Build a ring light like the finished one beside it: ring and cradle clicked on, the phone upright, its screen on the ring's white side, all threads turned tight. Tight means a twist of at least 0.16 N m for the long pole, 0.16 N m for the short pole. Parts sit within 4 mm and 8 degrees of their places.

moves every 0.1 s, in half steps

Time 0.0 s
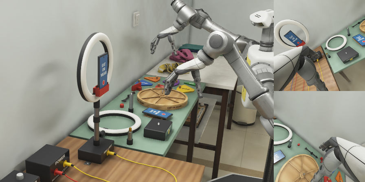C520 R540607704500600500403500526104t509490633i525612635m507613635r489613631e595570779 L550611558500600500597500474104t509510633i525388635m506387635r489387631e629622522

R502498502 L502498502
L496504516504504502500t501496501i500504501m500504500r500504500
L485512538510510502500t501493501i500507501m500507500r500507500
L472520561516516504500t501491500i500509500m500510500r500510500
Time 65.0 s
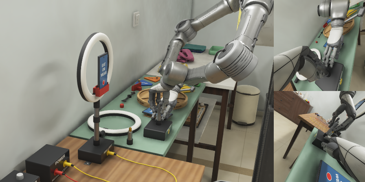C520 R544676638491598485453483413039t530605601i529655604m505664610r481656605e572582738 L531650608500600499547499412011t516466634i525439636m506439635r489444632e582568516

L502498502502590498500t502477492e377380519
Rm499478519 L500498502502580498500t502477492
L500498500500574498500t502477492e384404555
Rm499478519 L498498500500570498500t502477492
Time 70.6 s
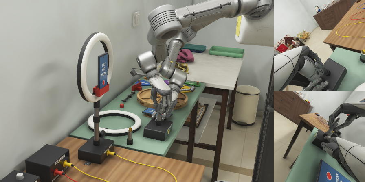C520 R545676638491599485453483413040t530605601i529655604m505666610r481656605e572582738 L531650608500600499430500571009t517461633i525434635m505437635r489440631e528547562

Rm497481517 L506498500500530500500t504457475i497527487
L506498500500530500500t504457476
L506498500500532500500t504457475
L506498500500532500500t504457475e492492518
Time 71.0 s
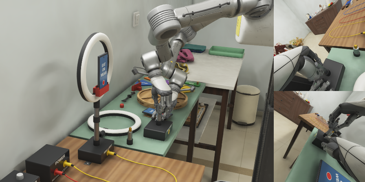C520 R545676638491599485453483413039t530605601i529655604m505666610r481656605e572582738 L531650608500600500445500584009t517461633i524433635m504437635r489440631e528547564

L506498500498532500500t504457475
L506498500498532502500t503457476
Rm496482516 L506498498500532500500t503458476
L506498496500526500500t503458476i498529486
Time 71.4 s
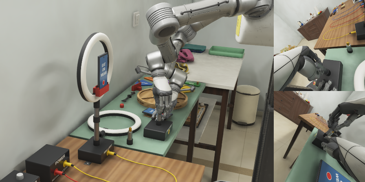C520 R545676638491599485453483413039t530605601i529655604m505666610r481656605e572582738 L532650608501600500464501593009t517460633i523432635m504439635r489440631e527546567

Lt503458476
Lt503458476
Lt502458476
L502498500500500500500t502458476
Lt502458476
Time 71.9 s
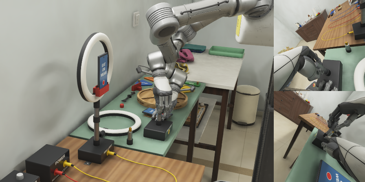C520 R545676638491599485454483413039t530605601i529655604m505666610r481656605e572582738 L532650608500600499465501594009t517460633i524432635m505439635r489440631e526546567

Lt502458476
Lt502458476
Lt502458476
L502498500500500500500t501458476
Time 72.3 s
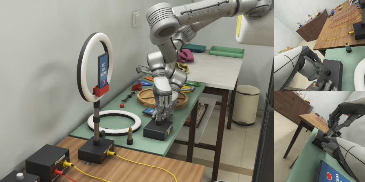C520 R545676638491598485454483413039t530605601i529655604m505665610r481656605e572582738 L532650608500600499465501594009t517460633i524432635m505438635r489440631e526546567

Lt501458476
Rm497482515 Lt501459476
Lt501459476
Lt499471487i498520492m501508496
Rm496482516 L502498500500506502500t500493498i500505499m500502499
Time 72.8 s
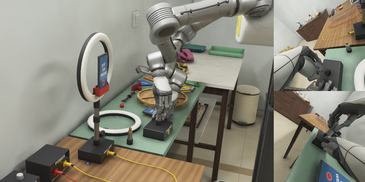C520 R545676638491599485454483413039t530605601i529655604m505665610r481656605e572582738 L532650608501600499465501593009t517460633i524432635m505438635r489440631e526546567

Rm496483516 L504498498500508502500t500501500i500499500m500499500
Lr500499500
Rm496482516 L502498498500504500500i500499500m500498500r500498500
Lt500499499i500499500r500498500
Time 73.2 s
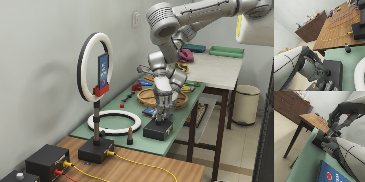C520 R545676638491599485454483413039t530605601i529655604m505666610r481656605e572582738 L532650607500600499468501595014t516464634i524431635m505437635r489439631e526546567

L500498500500502500500t500502499i500496500m500496500r500496500
Lt499508500i500493500m500492500r500490500
Lt498512500i500491500m501489500r500486500
Rm496483515 Lt499509500r500490500
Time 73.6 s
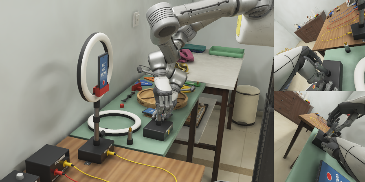C520 R545676638491599485454483413039t530605601i529655604m505665611r481656605e572582738 L532650607500600499469501595029t515471634i524424635m505429635r489429631e526546567

Lt499503500i501498500r500495500
L502490502i501501500
L502466502t500499501i500502500
Rm496484515 L502438502i500503500
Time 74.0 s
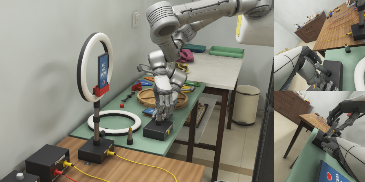C520 R545676638491599485454483413039t530605601i529655604m505665610r481656605e572582738 L532649607500600499469501595035t514475634i525422635m506425635r489424631e526544567

L504412500498496500500m501500500
L508402498498490502500
L514414496494480504500
L520434495490470506500
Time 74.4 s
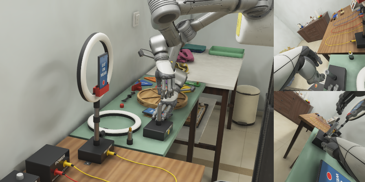C520 R545676638491599485454483413039t530605601i529655604m505666610r481656605e572582738 L533629607498600498462501593034t514474634i525424635m507425635r489424631e526532562

L524456493488464508500
L524472493488464508500
R502512506 L524482491488464508500
L522486493488464508500
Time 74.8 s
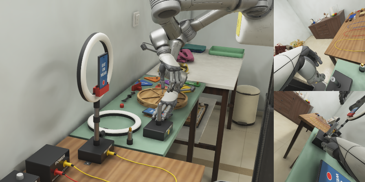C520 R545677638491599485454483413039t530605601i529655604m505666610r481656605e572582738 L538622605494599489440505580034t514474634i525425635m507425635r489424631e526528561

L522488493490464508500
Rm496483516 L520490491492464508500
L518492486492462508500e504488486
L516492486492462508500
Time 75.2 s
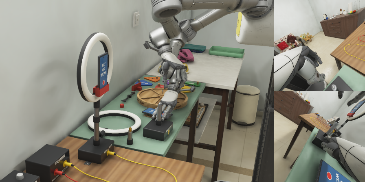C520 R545677638491599485454483413040t530605601i529655604m505666610r481656605e572582738 L542620602492598480421506561034t514474634i525425635m507425635r489424631e527527559

L514490486494464508500
L512490484496464508500
L510492482496464508500
Rm496482516 L509492480498464508500
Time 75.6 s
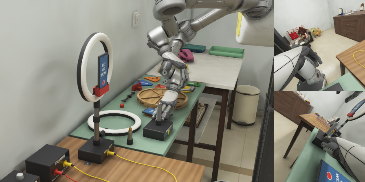C520 R545677638491598485454483413040t530605601i529655604m505666610r481656605e572582738 L544618598492596474407502538034t514474634i525425635m507425635r489424631e530524553

L507492480498464508500
L506492482498462510500
L506492482498462510500
L505492480500464510500
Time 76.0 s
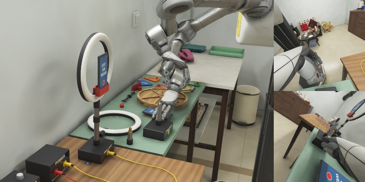C520 R545677638491598485454483413039t530605601i529655604m505665610r481656605e572582738 L545617594493595470401496511034t514474634i525425635m507425635r489424631e535522545

L503494478502464510500
L503494478502464510500
L503492478500462510500e533480461
L501492480500464510500e533480463
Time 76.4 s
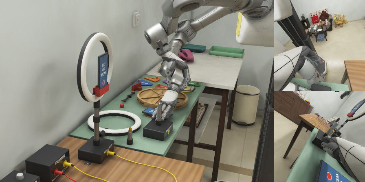C520 R545676638491598485454483413039t530605601i529655604m505665610r481656605e572582738 L546616589494595469402489485034t514474634i525425635m507425635r489424631e542518536

L501492480502464510500e535478465
Rm496483515 L500494482502468508500e535484465
L500496488
L502498496500494502500
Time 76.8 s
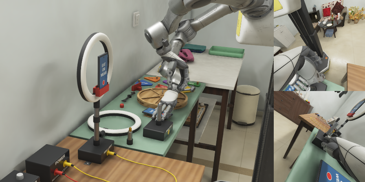C520 R545677638491598485454483413039t530605601i529655604m505665610r481656605e572582738 L545615585495595469408484464034t514474634i525425635m507425635r489424631e549515529

hold
Rm496484516
hold
Rm496483516
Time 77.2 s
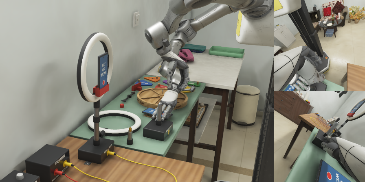C520 R545677638491598485454483413040t530605601i529655604m505666610r481656605e572582738 L545615586495595469408483464034t514474634i525425635m507425635r489424631e549515529

Rm496482516 L500498494500490502500
L498496486502476508500
Rm496483515 L497496480502466510500
L497498478502462510500
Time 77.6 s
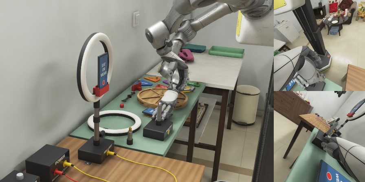C520 R545676638491598485454482413039t530605601i529655604m505665610r481656605e572582738 L545614583496595469415480451034t514474634i525425635m507425635r489424631e554513525

L495500480504462510500
L492500482504464510500
Rm496484515 L488502484504464510500
L486504484504464510500
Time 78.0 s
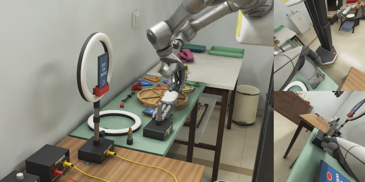C520 R545677638491598485454483413039t530605601i529655604m505666610r481656605e572582738 L543615579497595470433476430034t514474634i525425635m507425635r489424631e562511519

L484508484504464510500
L482510486504464508500
L478514487506462508500
R502512506 L476518489506462508500
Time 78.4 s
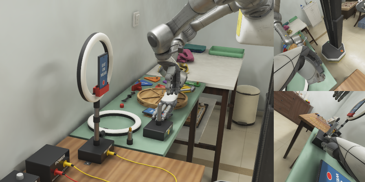C520 R545677638491598485454483413040t530605601i529655604m505666610r481656605e572582738 L539617576499596472456475414034t514474634i525425635m507425635r489424631e568510516

Rm496483515 L470522491506464508500
L466526493506464508500
L462532497508464508500e494510502
L458536499510464508500i500499500m500499501e484514508
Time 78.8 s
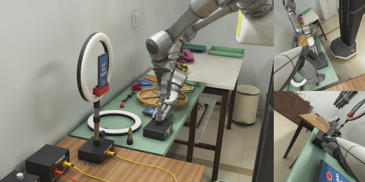C520 R545677638491598485454483413039t530605601i529655604m505666610r481656605e572582738 L532623574502597477481478404034t514474634i525425635m507425635r489424631e569511515

L450542505510464506500t499504500i500496500m500496501r500496500
L444548507512464506500t499505500i500495500m500495500r500495500
Rm496483516 L440554508512464506500
L438556510512466506500
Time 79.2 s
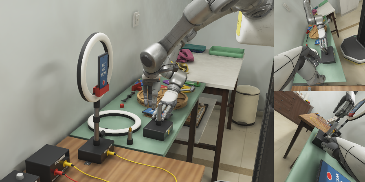C520 R545677638491598485454483413039t530605601i529655604m505666610r481656605e572582738 L520633575503599485508485401042t514478634i525420635m507420635r489419631e564517517

L436558512512466506500
L436558512514464506500
L440556512512466506500
L446550511510470506500
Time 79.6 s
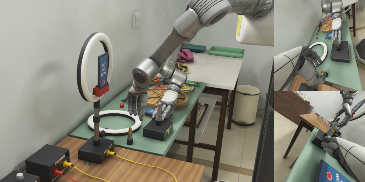C520 R545677638491598485454483413040t530605601i529655604m505666610r481656605e572582738 L507645578503600495533494406044t514479634i525419635m507419635r489419631e557527521

L456538509508478506500
L466530507508482504500e484530516
L482518506504490504500e488518512
Le494508506
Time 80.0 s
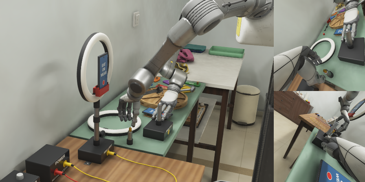C520 R545677638491598485454483413040t530605601i529655604m505666610r481656605e572582738 L500652579501600500545500411044t514479634i525419635m507419635r489419631e554534524

L500498504500500502500
Rm495482516
hold
L502500502
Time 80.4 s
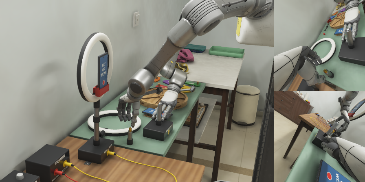C520 R545677638491598485454483413039t530605601i529655604m505666610r481656605e572582738 L499652579500600500545500411044t514479634i525419635m507419635r489419631e554534524

Rm496482516 L502508502
L502522502
L504538502
L504550502t501497500i500501500r500501500
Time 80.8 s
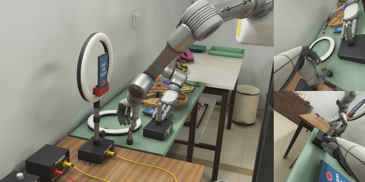C520 R545677638491598485454483413039t530605601i529655604m505666610r481656605e572582738 L500658579500600500545500411043t514479634i525419635m507419635r489419631e554538525

L504550502t501494500i500504500m500504500r500505500
L502544502i500505500m500505500
L502536502i500505500m500505500r500504500
L502528502t500496499i500502500m500501500
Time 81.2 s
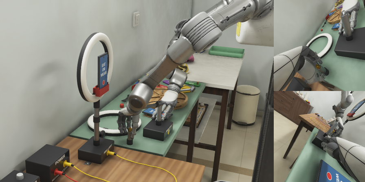C520 R545677638491598485454483413039t530605601i529655604m505665610r481656605e572582738 L499667579500600501545500411032t515473634i525425635m507424635r489424631e555548526

L502516500t500501500m500501500
Lt500501500
hold
Lt500499500i500501500r500501500
Rm496483516 Lt501496500i500504500m500504500r500505500
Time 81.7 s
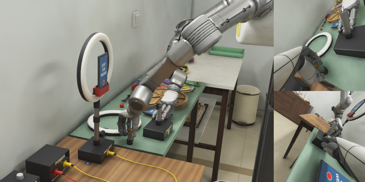C520 R545677638491598485454483413039t530605601i529655604m505666610r481656605e572582738 L500669579500600500545500411031t515473634i525426635m507425635r489425631e555550526

Lt501495500i500505500m500505500r500505500
Lt501495500i500505500m500505500r500505500
Lt501496500i500505500m500505500r500505500
Lt501496500i500505500m500505500r500505500
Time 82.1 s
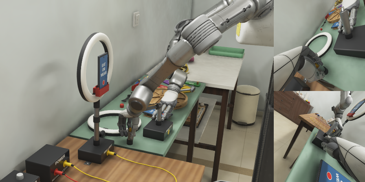C520 R545677638491598485454483413040t530605601i529655604m505666610r481656605e572582738 L500669579500600500545500411019t516467634i525432636m507432635r489432632e555550526

Lt501496500i500505500m500505500r500505500
Lt501496500i500506500m500505500r500505500
Rm496482517 Lt500501500i500501500m500505500r500505500
Lt500498499i499503499m500501499r500505500
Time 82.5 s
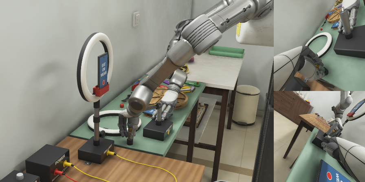C520 R545677638491598485454483413040t530605601i529655604m505666610r481656605e572582738 L500669579500600500545500411015t516467635i525435636m507437636r489439632e555550526

Lt501488497i499506498m500501499
Rm496483516 Lt502481495i499509497m500502499
Lt502483495m500504499
Rm495483515 Lt501484495i498511496m499505498r500501500
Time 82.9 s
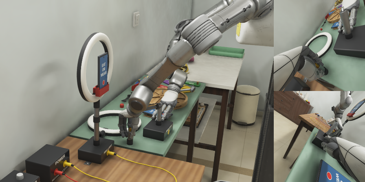C520 R545677638491598485454482413040t530605601i529655604m505666610r481656605e572582738 L500669579500600500545500411012t516464634i526435636m507436636r489441632e555550526

Lt501484495m499506497
Lt501484495
Rm496482516 Lt501483494i498512496m500505498
Lt501483494
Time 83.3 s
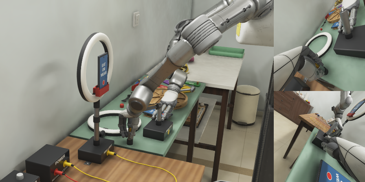C520 R545677638491598485454483413039t530605601i529655604m505666610r481656605e572582738 L500669579500600500545500411011t516463634i526435636m506437635r489442632e555550526

L502480502t501482494
L502454502t501482494i498513496e482450502
R504512506 L506428508t501482494e488430494
L512410514504502498500t501480493i497514495m500506498e509430480
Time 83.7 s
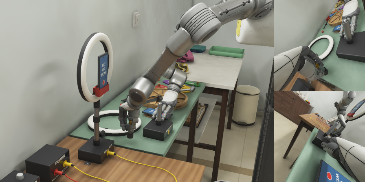C520 R545677638491598485454482413039t530605601i529655604m505666610r481656605e572582738 L500659580500600501545501411011t516463634i526435636m506437635r489442632e553541526

L533414529510510496500t501480492m500506497e527454471
L553430547516516496500t501480492i497515494e539484467
L565440556516518496500t501480493e535490473
L563434556512518498500t501480493
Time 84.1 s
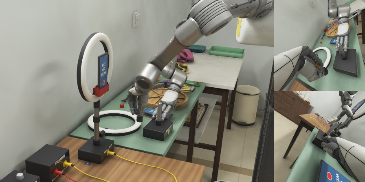C520 R545677638491598485454483413039t530605601i529655604m504666610r481656605e572582738 L510644589502599510535509407011t516463634i526436636m506437635r489442632e560533520

L561428556506518498500t501480493i497514495m500505498
L559426556500518500500t501479493
L555430553496516502500t501479493
L553436551492516502500t501480493
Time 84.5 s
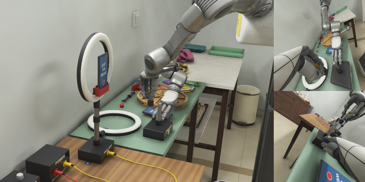C520 R545677638491598485454483413039t530605601i529655604m504666610r481656605e572582738 L522629599502600509524508403011t516463634i525435636m506437635r489442632e561522518

L555448549490514502500t501480493
L553470547488514504500t501480493i498515494
L543496539490512504500t501480493
L521520525494506502500t501480493
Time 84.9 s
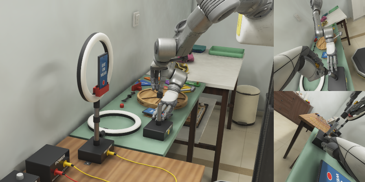C520 R545677638491598485454483413039t530605601i529655604m504666610r481656605e572582738 L531625607500600500515500401011t516463634i526436636m506437635r489442632e563523517

Rm497482516 L506528510t501480493
R502514506 L502520502t501480493
Lt501480493
Lt501480493
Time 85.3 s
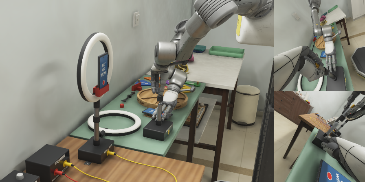C520 R545677638491598485454482413039t530605601i529655604m505666610r481656605e572582738 L531628607501600500515500401011t516463634i526436636m506437635r489442632e562527518

R504510506 Lt501480493
Lt501480493
R502512506 Lt501480493
Lt500480493
Rm497482517 Lt500480493
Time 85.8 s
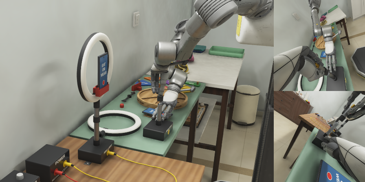C520 R545677638491598485454482413040t530605601i529655604m505666610r481656605e572582738 L531628607501600500515500401011t516463634i526436636m506437635r489442632e562527518

L502500500t500480493
L502502498t500480493
L502504500t500480493
L502506500t500480493
L502508502t500480493
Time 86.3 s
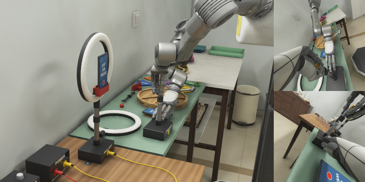C520 R545677638491598485454482413040t530605601i529655604m505666610r481656605e572582738 L531629607501600500515500401011t516463634i526436636m506437635r489442632e562527518

L502508502t500480493
L502506502t500480493
L500506502t500480493
L502506502t500480493
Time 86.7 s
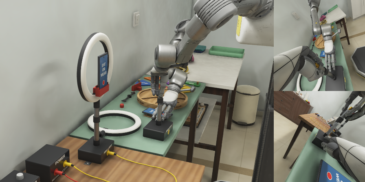C520 R545677638491598485454482413040t530605601i529655604m505666610r481656605e572582738 L531631607501600500515500401011t516463634i526436636m506437635r489442632e562529518

L502506502t500480493
L502504502t500479493
Rm497481516 Lt500479493
Lt500479493
